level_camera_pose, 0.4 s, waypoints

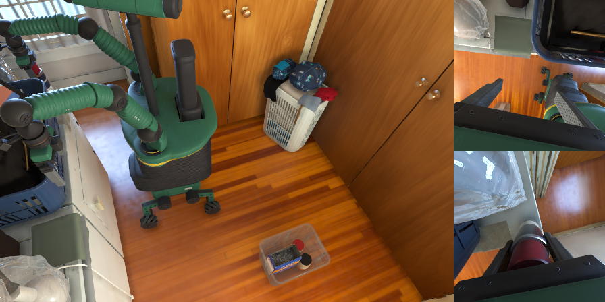R -879 1010 1101, -1 100 0, -34 -1 94, 63. L -501 837 496, 0 100 0, -25 0 97, 110. Base. Camera 2078, 4 82 57, 100 -5 0
R280752525499600500466499594063 L375709374500600500475500597110 B500500500

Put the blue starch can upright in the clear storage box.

R289737528500600501467499595053
